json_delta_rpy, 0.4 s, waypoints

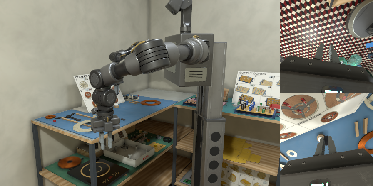R 449 -502 958, 0 0 -100, -77 -63 0, 13. L 502 398 913, 0 0 -100, -94 -35 0, 20. Base. Camera 455 1270 1312, -11 -97 -20, -99 11 -1

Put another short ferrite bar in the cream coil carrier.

{"right": {"position": {"x": 0.3, "y": 0.6, "z": 0.6}, "rotation": {"roll": -0.7, "pitch": -0.3, "yaw": 0.5}, "grip": 0.06}, "left": {"position": {"x": -0.9, "y": 0.9, "z": 0.0}}, "base": {"forward": 0.0, "left": 0.0, "turn_left": -6.7}}
